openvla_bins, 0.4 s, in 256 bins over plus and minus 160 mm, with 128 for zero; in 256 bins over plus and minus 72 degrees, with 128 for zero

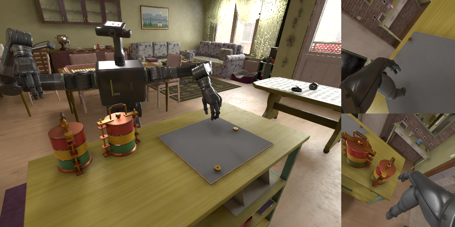R -541 -89 709, -1 90 43, 56 37 -75, 96, tips 15 -12 123, 24 105 124, 6 106 125, -10 40 66, -22 39 60. L 200 6 879, 13 88 46, -37 -39 84, 50, tips 15 -14 124, 24 -79 125, 7 -79 125, -10 -40 66, -22 -39 60. Base. Camera 508, 1 -90 -43

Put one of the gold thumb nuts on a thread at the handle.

128 128 128 128 128 128 255 128 128 128 128 128 128 128 128 128 128 128 128 128 128 128 196 144 157 130 135 128 132 128 128 128 128 128 128 128 128 128 128 128 128 128 128 128 128 128 128
